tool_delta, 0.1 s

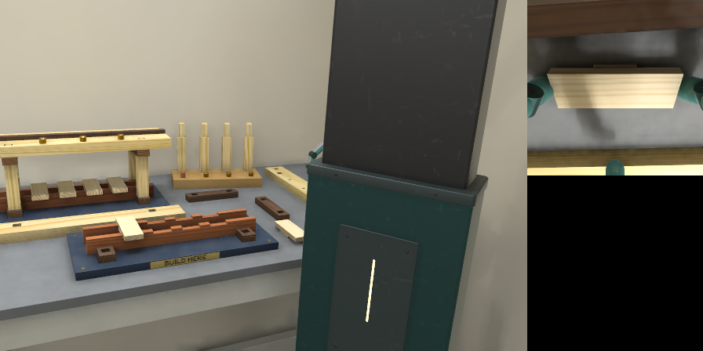R 201 399 1363, -24 97 -9, -14 -13 -98, 105, tips 0 -64 152, 55 32 152, -47 27 152. Base. Camera 425, 1 28 96, 100 -5 0

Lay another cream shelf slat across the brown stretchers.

R500500500500500500485t500507501i489493501m507496501 B500500500
